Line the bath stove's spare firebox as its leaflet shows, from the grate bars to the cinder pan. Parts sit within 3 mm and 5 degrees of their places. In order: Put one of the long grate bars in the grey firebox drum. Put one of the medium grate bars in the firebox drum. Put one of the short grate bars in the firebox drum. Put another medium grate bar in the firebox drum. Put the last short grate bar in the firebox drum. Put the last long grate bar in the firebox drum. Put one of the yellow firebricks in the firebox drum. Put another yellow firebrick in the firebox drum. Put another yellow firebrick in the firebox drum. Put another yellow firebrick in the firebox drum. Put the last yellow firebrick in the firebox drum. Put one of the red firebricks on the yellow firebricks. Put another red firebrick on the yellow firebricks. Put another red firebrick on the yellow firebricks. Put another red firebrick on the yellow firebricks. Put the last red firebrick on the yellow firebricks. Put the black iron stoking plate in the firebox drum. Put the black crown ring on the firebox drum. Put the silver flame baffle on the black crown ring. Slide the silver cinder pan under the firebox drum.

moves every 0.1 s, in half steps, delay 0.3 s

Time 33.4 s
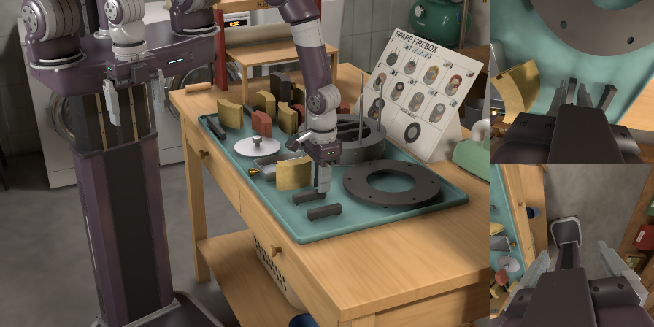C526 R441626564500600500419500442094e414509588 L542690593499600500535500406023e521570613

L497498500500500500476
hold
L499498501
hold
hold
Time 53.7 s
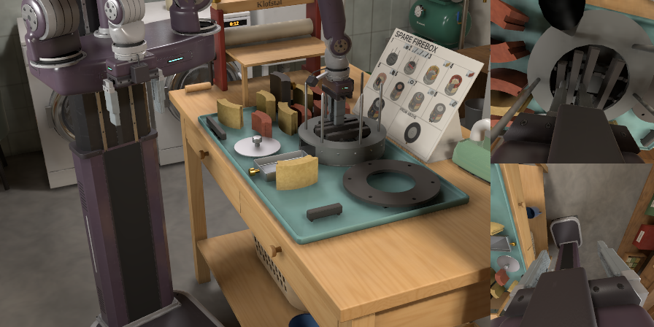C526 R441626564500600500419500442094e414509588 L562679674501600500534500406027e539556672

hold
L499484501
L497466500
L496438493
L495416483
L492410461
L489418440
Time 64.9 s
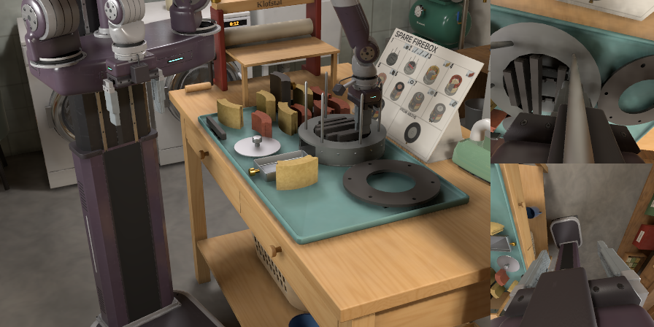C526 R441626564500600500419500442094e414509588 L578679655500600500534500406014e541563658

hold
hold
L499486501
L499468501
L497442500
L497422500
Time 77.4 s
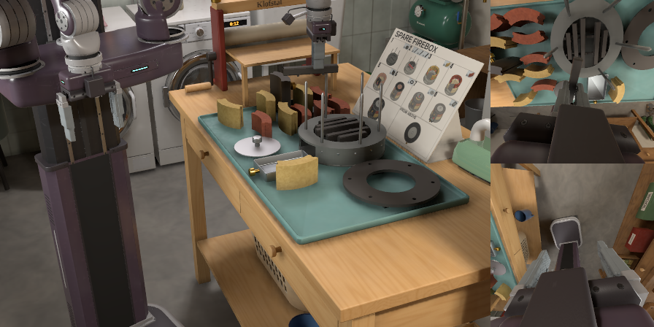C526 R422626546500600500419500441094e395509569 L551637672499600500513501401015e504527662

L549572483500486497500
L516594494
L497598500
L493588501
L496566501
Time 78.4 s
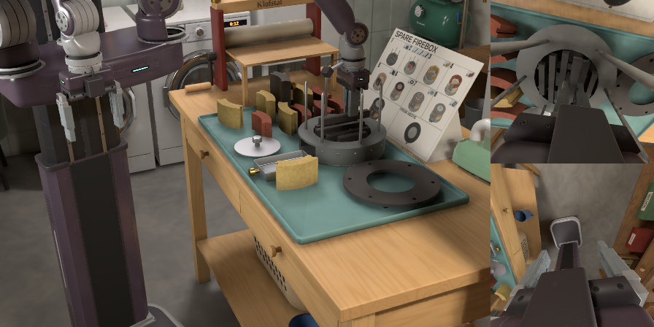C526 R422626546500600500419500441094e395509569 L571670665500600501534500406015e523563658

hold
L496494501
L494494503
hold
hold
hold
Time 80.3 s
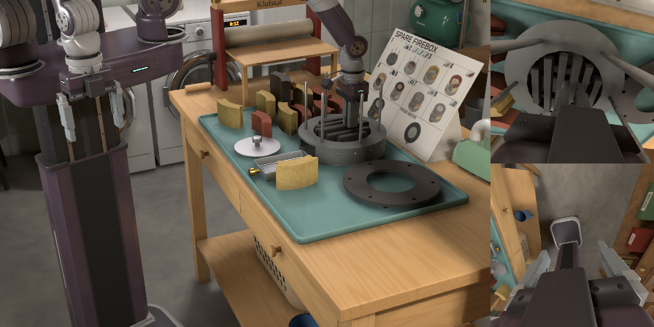C526 R422626546500600500419500441094e395509569 L571678664500600500535500406015e524570658

L497496500500500500514
L497496500500500500509
hold
hold
hold
hold
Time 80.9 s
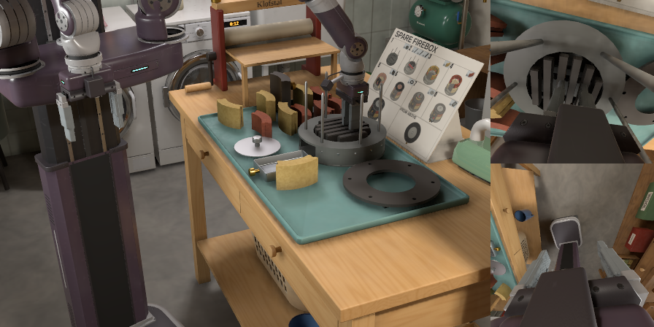C526 R422626546500600500419500441094e395509569 L571679665500600500535500406027e524571658

L497484500
L497468503500496500500
L488446511500486500500
L473432521500472500500
L451436538500452500500
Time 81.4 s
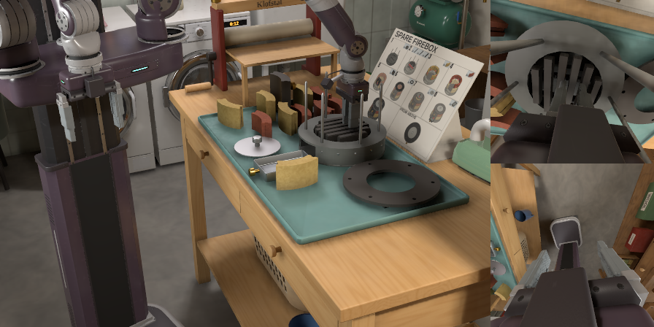C526 R422626546500600500419500441094e395509569 L571677665500600500535500406024e524570658

L430452554499436501500
L420470564499424501500
L417484566500418503500
L419494565500416503500
L419500565501416501500
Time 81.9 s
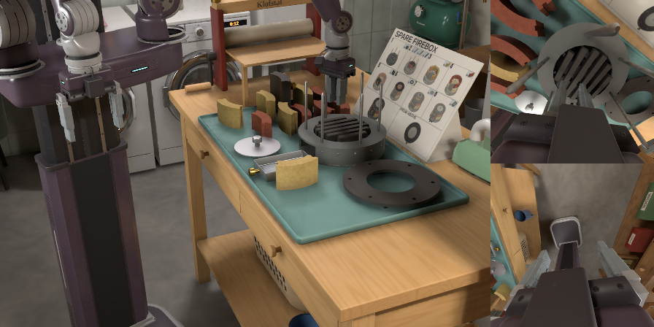C526 R422626546500600500419500441094e395509569 L560663674501600500570499429024e518553664

L417506563501420501500
L417512563501424501500
Re499500501 L426526558501436501500e480508556
L439536546501450501500
L462538529501468501500
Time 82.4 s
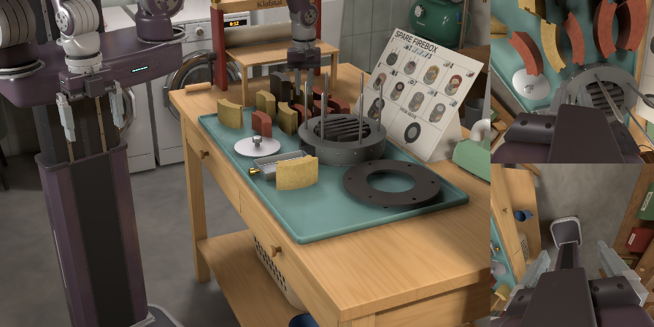C526 R422626546500600500419500441094e395509569 L538663692500600499600500498024e509545677

L482530513500484500500
L493516504501492499500
hold
hold
hold
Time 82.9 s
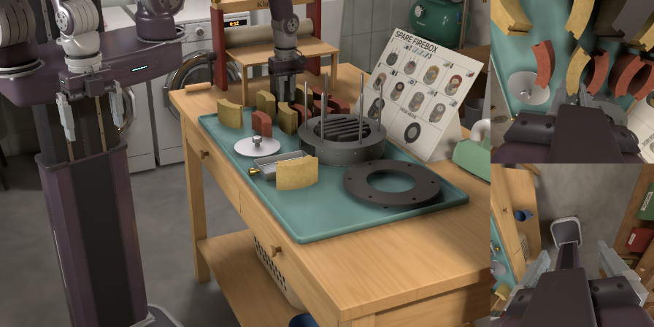C526 R422626546500600500419500441094e395509569 L527671701500600499595500532024e505550687

hold
hold
L500498497
L500498497
hold
hold
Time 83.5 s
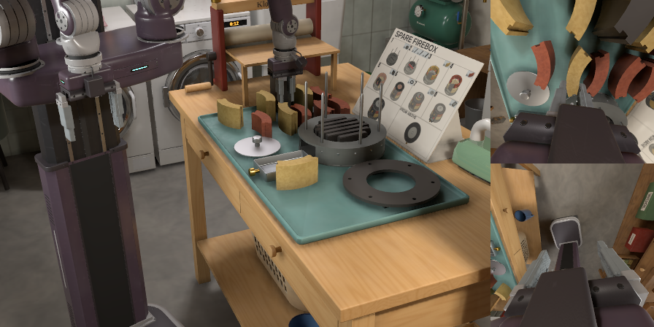C526 R422626546500600500419500441094e395509569 L527672701500600500595500532024e505550687

Re491508508 L498508504500502500522
L497520508
L495534510
L498542510500500500500
L496538504
L496526501
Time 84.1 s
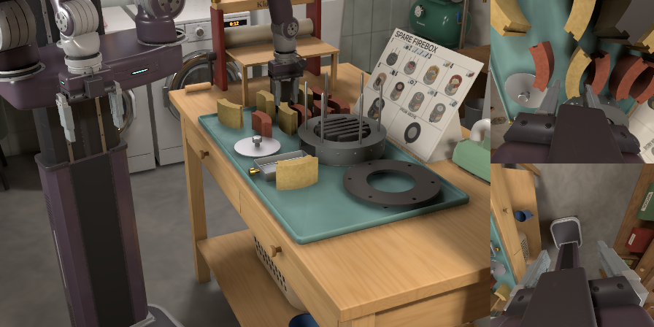C526 R422626546500600500419500441094e394510571 L527674702500600500595500531046e505553688

L497512500
hold
L499498499
hold
L499498499500500500460
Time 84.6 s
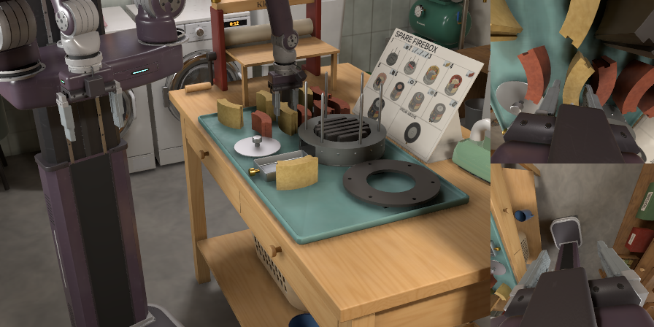C526 R422626546500600500419500441094e394510570 L527683704500600500595501531046e507561690

L499498499500500500460
L497498500500500500460
L497498500500500500490
L497498500500500500490
L497498500500500500490
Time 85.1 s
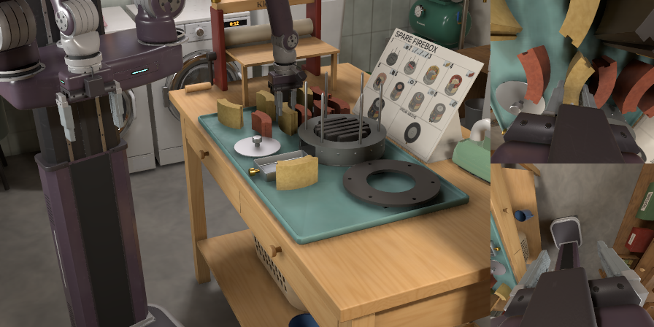C526 R422626546500600500419500441094e394510570 L527683703500600500595500531031e507561690

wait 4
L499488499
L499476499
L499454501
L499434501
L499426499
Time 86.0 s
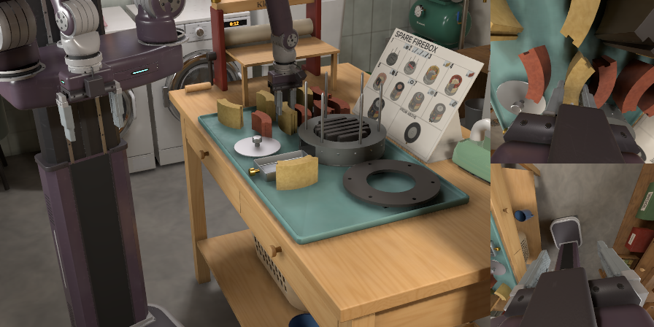C526 R422626546500600500419500441094e394510570 L527682703500600500595500531031e507560690

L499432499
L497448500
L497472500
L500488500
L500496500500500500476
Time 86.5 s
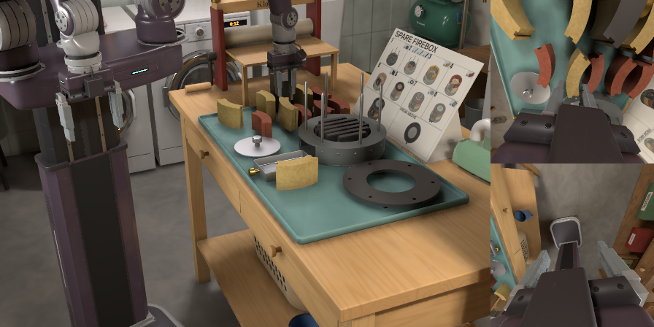C526 R422626546500600500419500441094e394510570 L527665703500600500595500531033e503547687

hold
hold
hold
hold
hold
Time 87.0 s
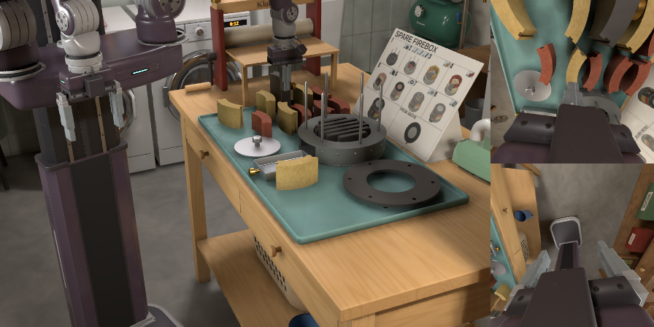C526 R422626546500600500419500441094e394510570 L527663703500600500595500531000e502544686

L499498499500500500540
L499498499500500500540
L499498499500500500540
L497498500500500500515
hold
hold
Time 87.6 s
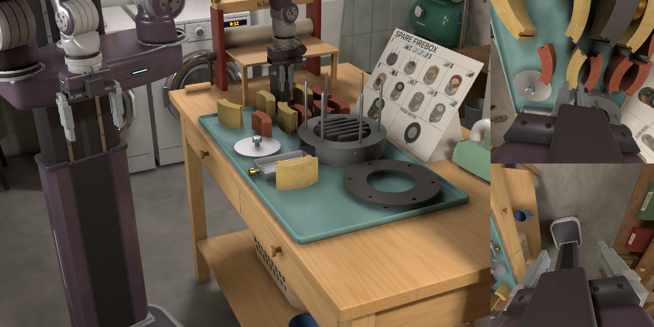C526 R422626546500600500419500441094e394510570 L527663703500600500595500531031e502544686

hold
hold
L497512500
L499528501
L497544503501498499500
L497556503
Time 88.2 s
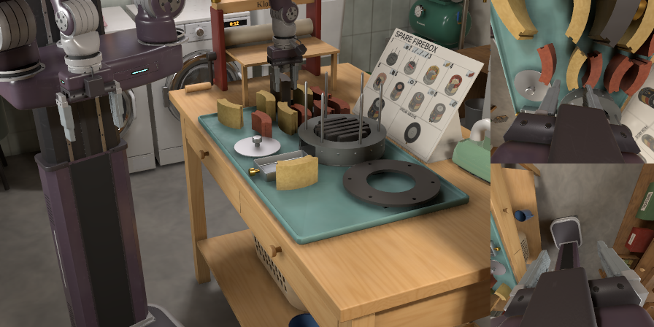C526 R422626546500600500419500441094e394510570 L527663703500600500595500531046e502544686

L496556501
L497550500
L499540499
L497528497
L497514500
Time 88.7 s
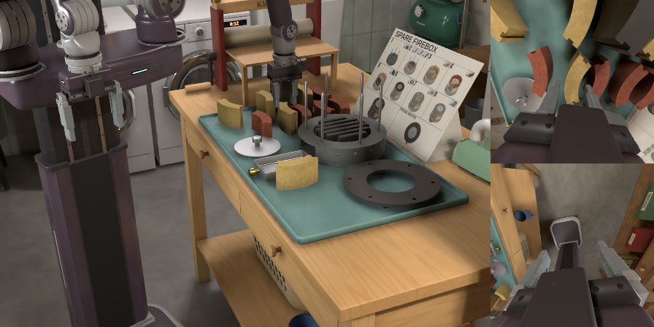C526 R422626546500600500419500441094e394510570 L527677704500600500595500532046e505554689

L497504500500498500500
hold
hold
L499496499500500500460
L499496499500500500460
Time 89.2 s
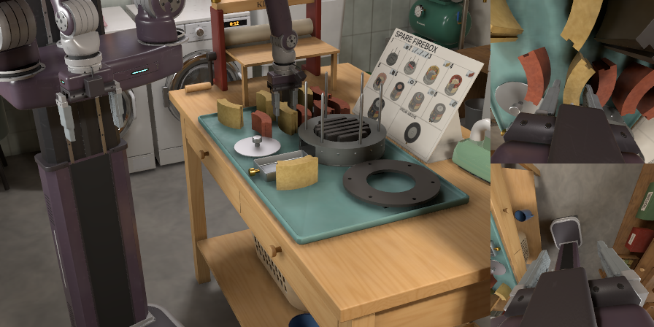C526 R422626546500600500419500441094e394510570 L527683704500600500594500533046e506561690

L500498500501502499460
L497498500500502500490
L497498500500500500490
L497498500500498500490
hold
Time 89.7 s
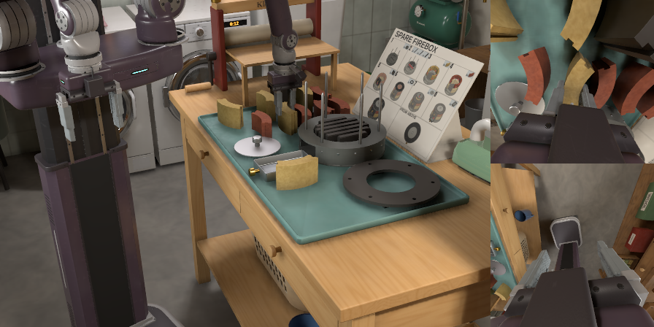C526 R422626546500600500419500441094e394510570 L527683704500600500595500532031e507561690

hold
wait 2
L497490500
L497478500
L500456500
L499438499
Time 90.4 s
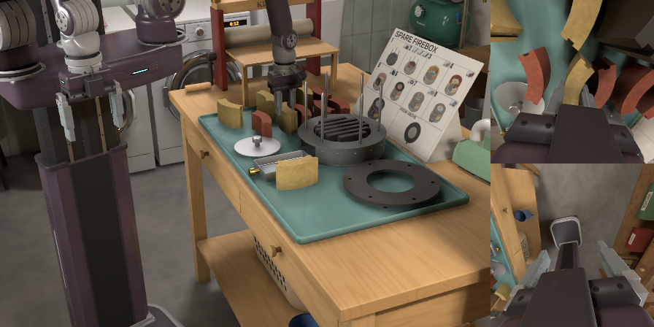C526 R422626546500600500419500441094e394510570 L527683704500600500594500533031e506561690

L499428499
L499432499
L500450500
L499468501
L499484501
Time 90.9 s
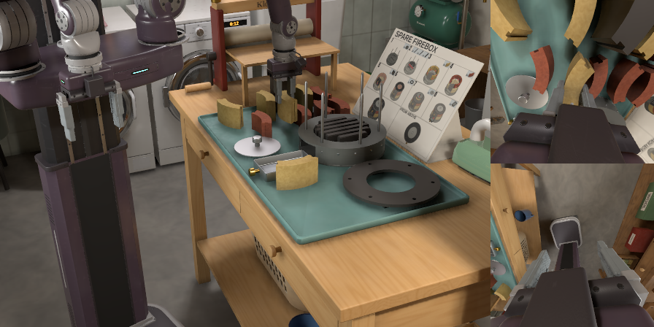C526 R422626546500600500419500441094e394510570 L527671704500600500594500533031e504550688

L500492500
hold
hold
hold
hold
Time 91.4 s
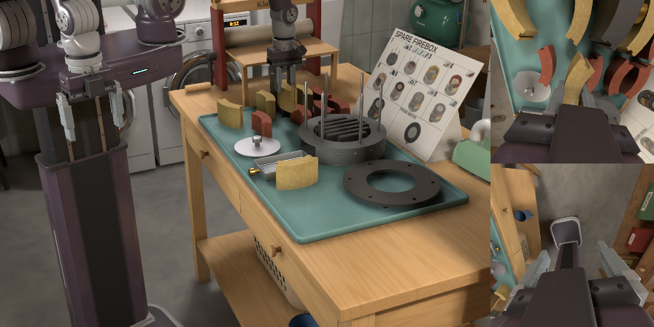C526 R422626546500600500419500441094e394510570 L527664704499600500594501533031e502545687

hold
L496496498
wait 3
L499482499
L497468500
L497444500
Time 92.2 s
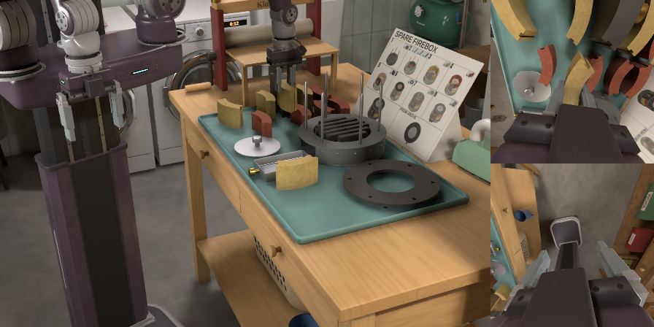C526 R422626546500600500419500441094e394510570 L527664704500600500594500533031e502544687

L497422500
L499408499
L499402499
L500404500
L499414499
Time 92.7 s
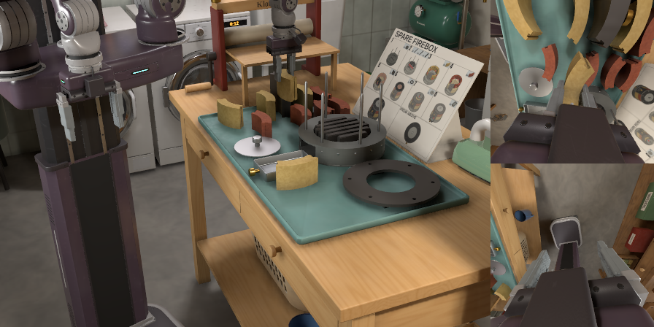C526 R422626546500600500419500441094e394510570 L527653704500600500594500533031e498536684

L497436500
L499460501
L500480500
L499492499
hold
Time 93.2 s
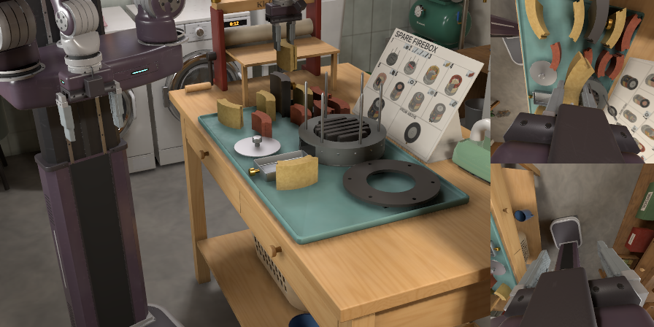C526 R422626546500600500419500441094e394510570 L526631704500600500594500533031e489522677

hold
hold
B499508500
B497522500
B494536501
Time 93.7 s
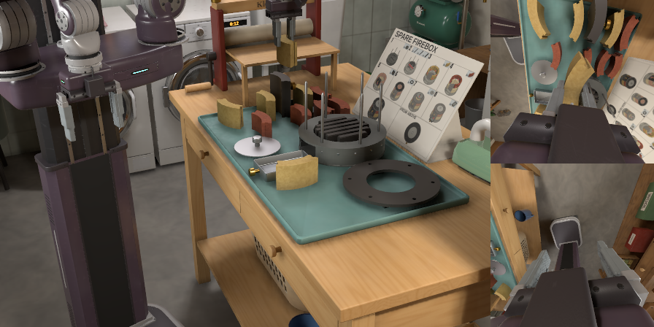C526 R422626546500600500419500441094e394510570 L527629704500600500594500533031e488521677

B493544502
B493546501
B494542501
B495531501
B497516500
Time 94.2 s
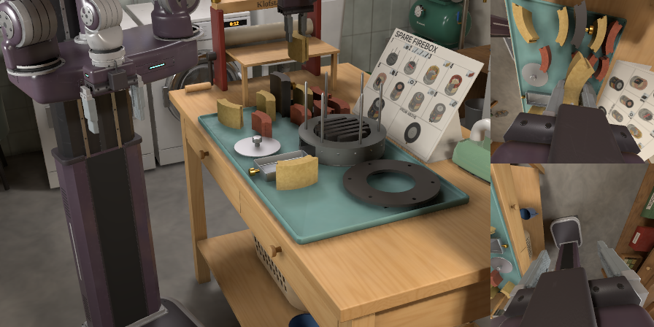C526 R434626558500600500419500441094e404510580 L538629716500600500594500533031e498521687

hold
hold
hold
hold
hold
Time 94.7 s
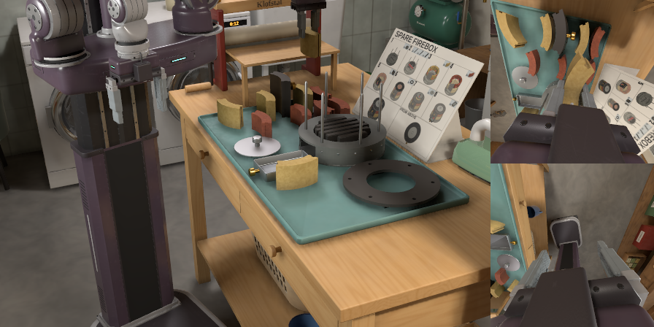C526 R442626566500600500419500441094e413510590 L545628724500600500594500533031e507520696

hold
hold
hold
hold
L497496497500502500500
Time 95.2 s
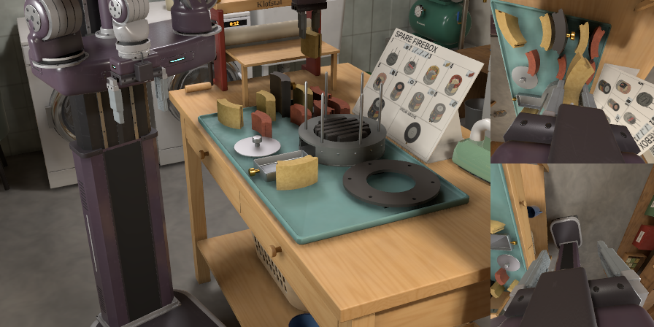C526 R443625566500600499419500441094e414510590 L547629724499600500594501533031e508521697

L506498492500510500500
L515496481500522500500
L520496466500544500500
L525494453500566500500
L527494452500578500500
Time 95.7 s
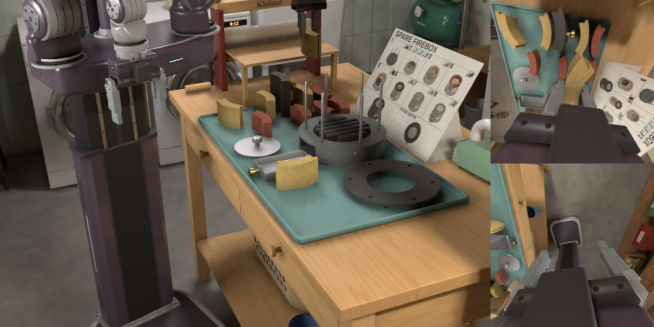C526 R442626566500600500419500441094e414510590 L547629723500600500596500528031e508521696

L527494455500582500500
L525496459500584500500
L523496463499584499500
L522496464499582499500
L522496464501582499500
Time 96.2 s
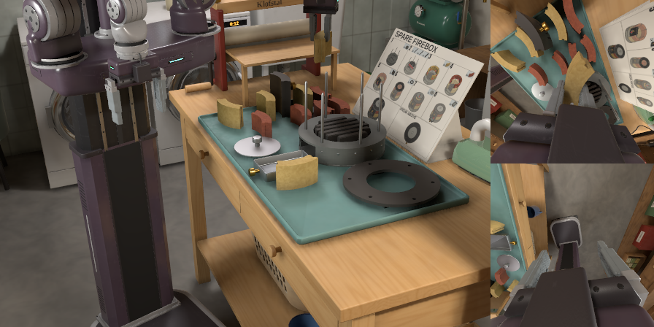C526 R442626566500600500419500441094e413510590 L554629711499600501592501462031e512521690

L524494460501582499500
L524494457500582500500
L527496455499580499500
L530496455499572499500
L523496463500552500500
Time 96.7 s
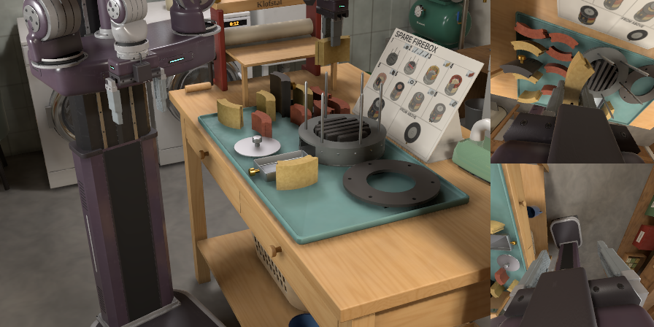C526 R442626566500600500419500441094e413510590 L562629700500600501537501407031e515522685

L514498474500530500500
L505496488499514499500
hold
hold
hold
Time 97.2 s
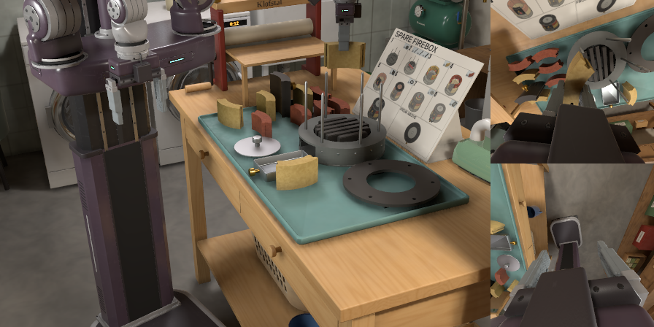C526 R442626566500600500419500441094e413510590 L568629690500600501488501401031e519524679

hold
hold
hold
L497494503
hold
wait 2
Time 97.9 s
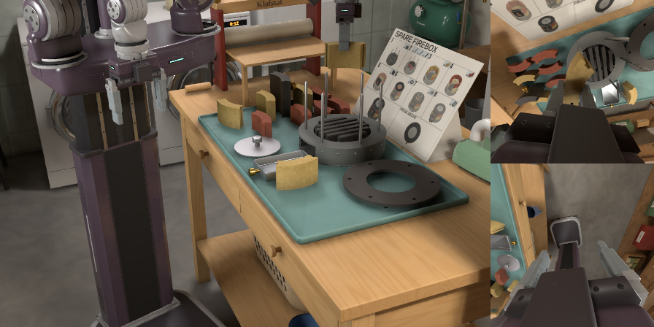C526 R442626566500600500419500441094e413510590 L568629691501600500487500401031e519524679

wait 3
L497502500
L497510500
L497512500
L497514500
L497514500
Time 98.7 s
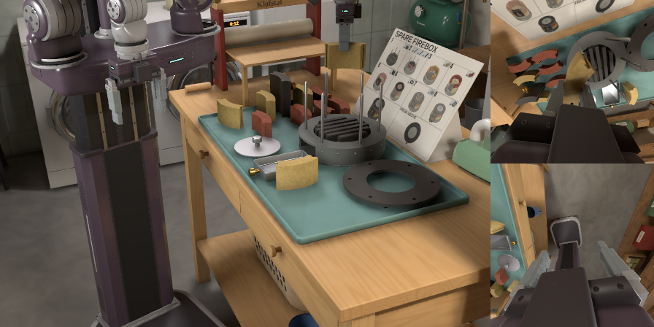C526 R442626566500600500419500441094e413510590 L568630691501600500487500401031e520524680

L497518500
L497534500
L497552500
L497568500
L494578500
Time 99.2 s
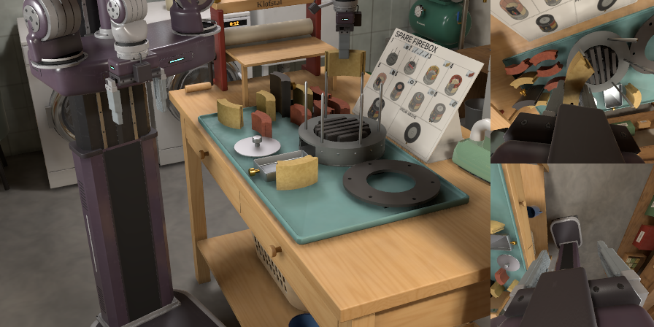C526 R442626566500600500419500441094e413510590 L569636691501600500487500401031e522527680

L494580500
L494578500
L494564500
L494548500
L497530500
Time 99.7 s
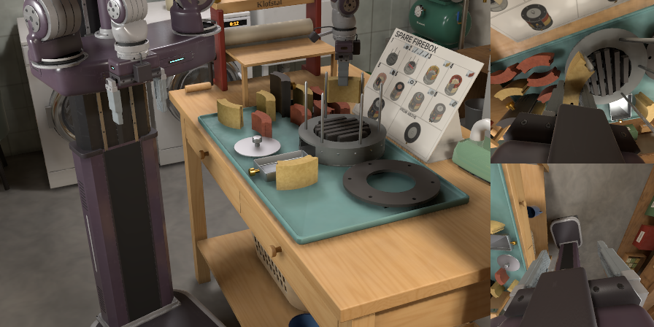C526 R442626566500600500419500441094e413510590 L569658691500600500487500401031e531541682

L497514500
L497502500
hold
hold
L496496501500500500500
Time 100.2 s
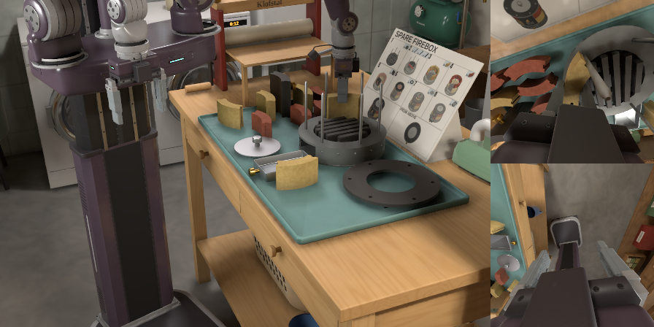C526 R442626566500600500419500441094e413510590 L569669691501600500487500401031e535551683

hold
hold
L497500500500500500515
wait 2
L497498500
hold
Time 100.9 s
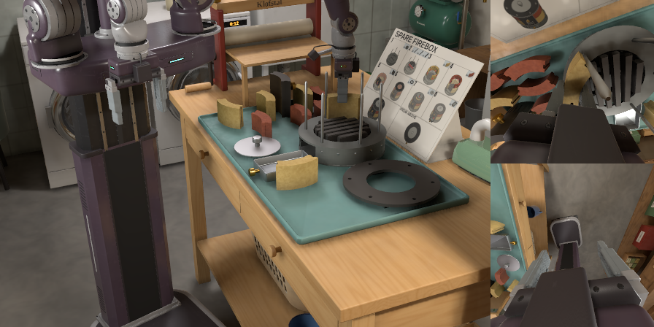C526 R442626566500600500419500441094e414510590 L569669691501600501487501401044e535551683

hold
hold
L497484500
L499468501
L500442500
L497422500
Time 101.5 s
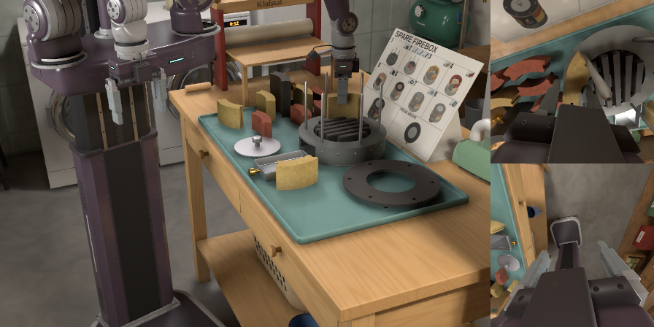C526 R442626566500600500419500441094e414510590 L569669691501600500487501401046e535551683

L493406504500506500500
L485402510500512500500
L463418528500518503500
L439440546500526503500
L426464558499534501500
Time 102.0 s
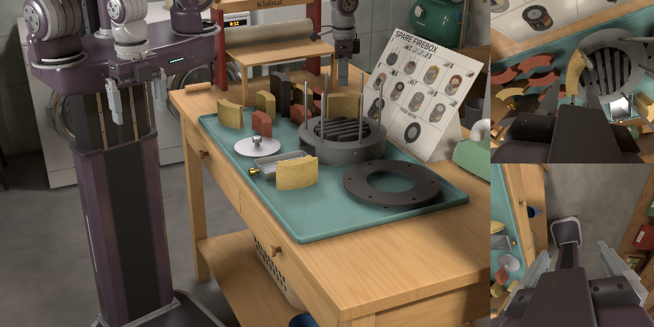C526 R442626566500600500419500441094e414510590 L568652691501600501485501401046e529538682

L418484562500538500500
L414496563501542501500
L414502563501544501500
L414508563500544503500
L414512563503546503500
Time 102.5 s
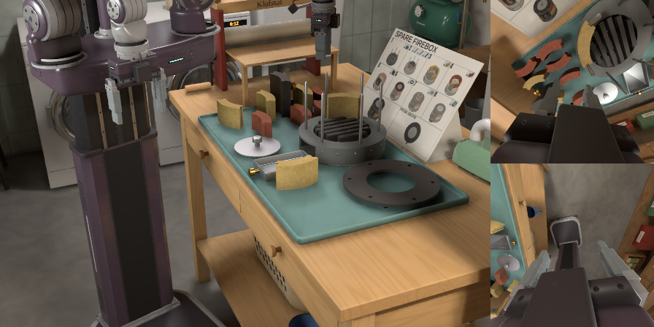C526 R442626566500600500419500441094e414510590 L553638704502600500460501408046e515525688

L418518562503544503500
L419526559501542501500
L423538558501540501500
L429552553501536501500
L444564539501530501500
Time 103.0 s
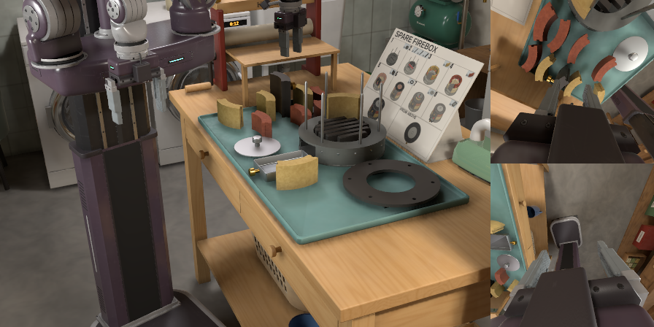C526 R442626566500600500419500441094e414510590 L531641721501600500426500433046e505523700

L460568525503524500500
L479554513503516500500
L491534502503508500500
L496516498
hold
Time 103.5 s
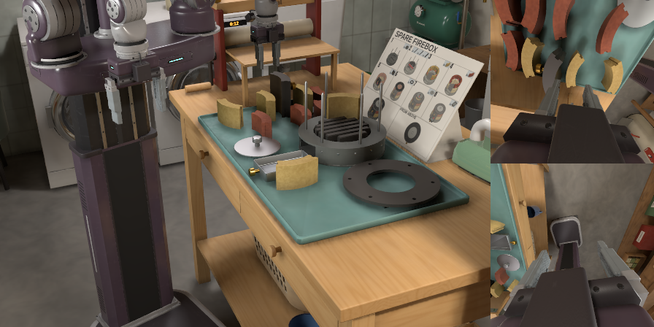C526 R442625566500600500419500441094e414510590 L515656734501600499409500459046e500534715

hold
hold
hold
hold
hold
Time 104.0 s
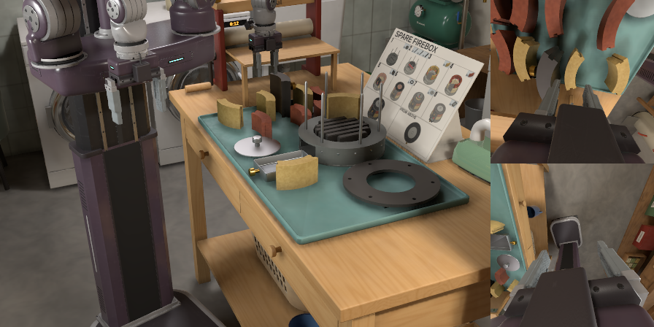C526 R442626566500600500419500441094e414510590 L514661734500600500408500462046e501538717

L500500497
hold
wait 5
L501510504500502500493
L502524506
L501538504
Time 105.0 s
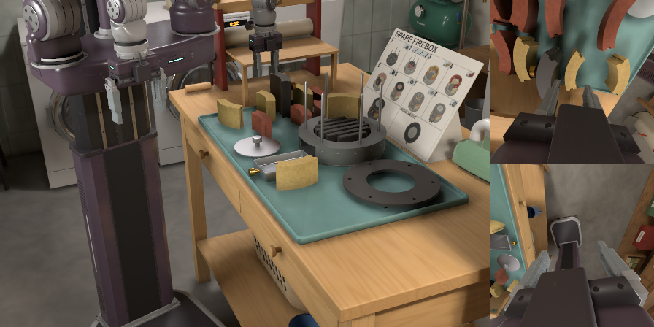C526 R442626566500600500419500441094e414510590 L514661734500600500408501462046e501538717

L500548500500500500500
L499552499
L499550499
L499542499
L499532499
